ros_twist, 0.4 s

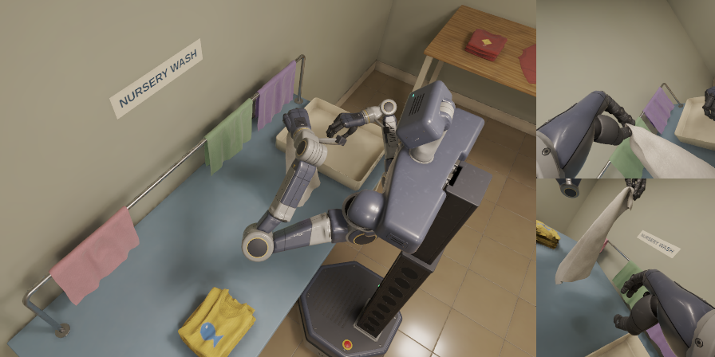R 380 -235 1062, 37 44 -82, 52 63 57, 42, tips 15 19 124, 23 75 125, 6 75 125, -10 40 66, -22 39 60. L 420 36 1323, 41 -40 -82, -58 57 -58, 0, tips 14 -37 125, 25 -47 125, 9 -50 127, -10 -43 56, -22 -42 51. Base. Camera -19 852 2218, 34 -51 -79, -81 -58 3

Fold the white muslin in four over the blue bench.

right_twist: {linear: {x: 0.000, y: -0.001, z: 0.000}, angular: {x: 0.00, y: 0.00, z: 0.00}}
right_gripper: {position: 0.042}
right_thumb: {thumb_x: 0.000, thumb_y: 0.000, thumb_z: 0.000}
right_index: {index_x: 0.000, index_y: 0.000, index_z: 0.000}
right_middle: {middle_x: 0.000, middle_y: 0.000, middle_z: 0.000}
right_ring: {ring_x: 0.000, ring_y: 0.000, ring_z: 0.000}
right_little: {little_x: 0.000, little_y: 0.000, little_z: 0.000}
left_twist: {linear: {x: 0.000, y: -0.001, z: 0.000}, angular: {x: 0.00, y: 0.00, z: 0.00}}
left_gripper: {position: 0.000}
left_thumb: {thumb_x: 0.000, thumb_y: 0.000, thumb_z: 0.000}
left_index: {index_x: 0.000, index_y: 0.000, index_z: 0.000}
left_middle: {middle_x: 0.000, middle_y: 0.000, middle_z: 0.000}
left_ring: {ring_x: 0.000, ring_y: 0.000, ring_z: 0.000}
left_little: {little_x: 0.000, little_y: 0.000, little_z: 0.000}
cmd_vel: {linear: {x: 0.000, y: 0.000}, angular: {z: 0.000}}
